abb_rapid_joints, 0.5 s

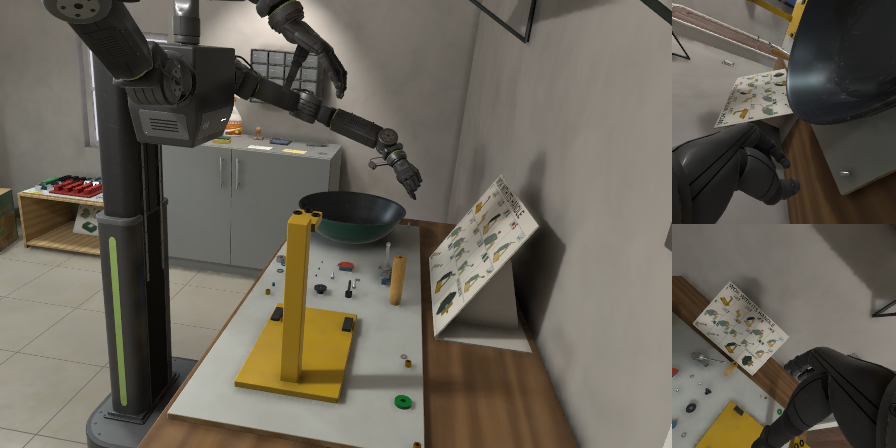R joints 4 119 21 121 104 -65 41, 432 -307 465, 0 0 -100, 100 0 0, 81, tips 13 -10 103, 18 89 104, 3 90 105, -11 90 102, -24 88 86. L joints 63 50 -77 59 128 -38 -104, 654 320 118, 51 3 -86, -25 96 -12, 7, tips 12 -25 104, 13 -53 105, 5 -37 62, -8 -34 56, -18 -33 50. Torso joints 784. Base. Camera 607 -1228 538, -11 94 -33, 99 15 8
T_ROB_R: MoveAbsJ [3.7,119.0,21.0,120.7,104.1,-65.1,41.1], vmax, fine, tool0;
T_ROB_R: g_MoveTo 80.6;
T_ROB_R: Set_thumb [12.5,-10.4,103.3];
T_ROB_R: Set_index [17.7,89.0,104.3];
T_ROB_R: Set_middle [3.3,89.6,105.3];
T_ROB_R: Set_ring [-10.5,89.9,102.2];
T_ROB_R: Set_little [-23.7,87.8,85.8];
T_ROB_L: MoveAbsJ [63.0,49.9,-77.4,59.3,127.6,-38.5,-104.3], vmax, fine, tool0;
T_ROB_L: g_MoveTo 7.3;
T_ROB_L: Set_thumb [12.4,-25.0,104.5];
T_ROB_L: Set_index [12.9,-53.1,105.4];
T_ROB_L: Set_middle [5.2,-36.6,62.3];
T_ROB_L: Set_ring [-8.4,-33.5,55.7];
T_ROB_L: Set_little [-18.0,-33.2,49.9];
Set_torso [783.9];
Set_base [0.0,0.0,0.0];

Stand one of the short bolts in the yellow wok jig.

T_ROB_R: MoveAbsJ [3.8,118.9,21.0,120.8,104.1,-65.1,41.1], vmax, fine, tool0;
T_ROB_L: MoveAbsJ [55.5,42.5,-71.1,46.7,130.7,-40.0,-116.2], vmax, fine, tool0;
T_ROB_L: g_MoveTo 7.5;
T_ROB_L: Set_thumb [12.4,-24.9,104.5];
T_ROB_L: Set_index [12.3,-53.5,105.5];
T_ROB_L: Set_middle [5.1,-36.5,61.5];
T_ROB_L: Set_ring [-8.5,-33.6,55.7];
T_ROB_L: Set_little [-17.7,-33.2,49.9];
Set_base [0.0,-0.1,0.0];
